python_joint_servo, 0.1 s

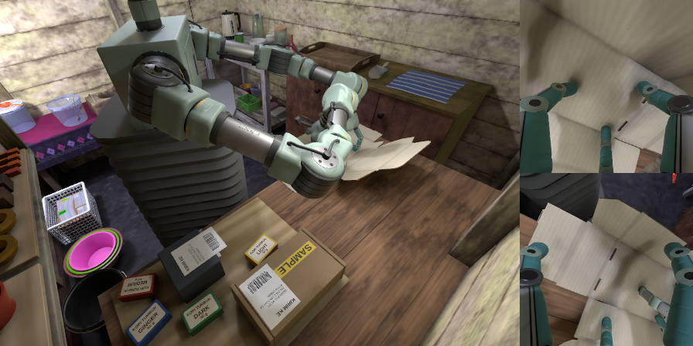R joints 66 31 -75 99 116 -102 68, 458 -76 883, -14 27 -95, 88 48 0, 142, tips 0 -93 140, 80 46 140, -80 47 140. L joints 73 1 -85 50 105 -99 -12, 596 1 837, 0 -1 -100, 3 100 -1, 94, tips 0 57 147, 47 -28 146, -45 -27 146. Torso joints 396. Base. Camera 203 -729 1435, 6 73 -68, 99 -15 -6
right.servo_j([1.150, 0.538, -1.304, 1.733, 2.020, -1.779, 1.186])
right.gripper.move(0.142)
right.move_thumb(0.000, -0.093, 0.140)
right.move_index(0.080, 0.046, 0.140)
right.move_middle(-0.080, 0.047, 0.140)
left.servo_j([1.282, 0.020, -1.489, 0.878, 1.832, -1.722, -0.209])
left.gripper.move(0.094)
left.move_thumb(0.000, 0.057, 0.147)
left.move_index(0.047, -0.028, 0.146)
left.move_middle(-0.045, -0.027, 0.146)
torso.move(0.396)
base.move(0.000, 0.000, 0.000)

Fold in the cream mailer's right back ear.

right.servo_j([1.151, 0.534, -1.303, 1.726, 2.021, -1.779, 1.183])
right.move_thumb(0.000, -0.092, 0.141)
right.move_index(0.080, 0.046, 0.141)
right.move_middle(-0.081, 0.047, 0.140)
left.servo_j([1.276, 0.014, -1.495, 0.865, 1.826, -1.722, -0.213])
left.gripper.move(0.111)
left.move_thumb(0.000, 0.062, 0.147)
left.move_index(0.056, -0.032, 0.146)
left.move_middle(-0.057, -0.033, 0.146)
